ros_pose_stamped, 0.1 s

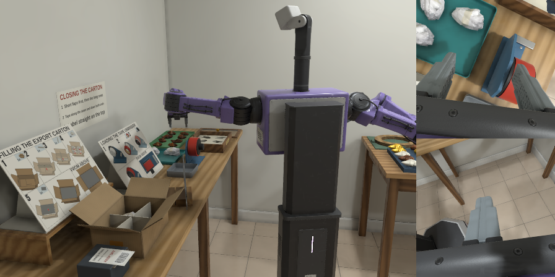R 402 -345 265, 37 75 -55, 90 -44 -1, 0. L 618 515 237, 53 -3 -85, -5 -100 0, 80. Base. Camera -1430 481 705, 96 -6 -26, -7 -100 -2
right_pose: {position: {x: 0.4016, y: -0.3453, z: 0.2652}, orientation: {x: -0.748, y: -0.463, z: -0.404, w: 0.254}}
right_gripper: {position: 0.0000}
left_pose: {position: {x: 0.6183, y: 0.5153, z: 0.2370}, orientation: {x: 0.961, y: -0.024, z: 0.277, w: 0.007}}
left_gripper: {position: 0.0796}
base: {forward: 0.0000, left: 0.0000, turn_left: 0.000}

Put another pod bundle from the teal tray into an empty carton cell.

right_pose: {position: {x: 0.4014, y: -0.3449, z: 0.2654}, orientation: {x: -0.748, y: -0.463, z: -0.404, w: 0.254}}
right_gripper: {position: 0.0013}
left_pose: {position: {x: 0.6181, y: 0.5158, z: 0.2368}, orientation: {x: 0.961, y: -0.024, z: 0.277, w: 0.007}}
base: {forward: 0.0619, left: 0.0016, turn_left: 0.057}
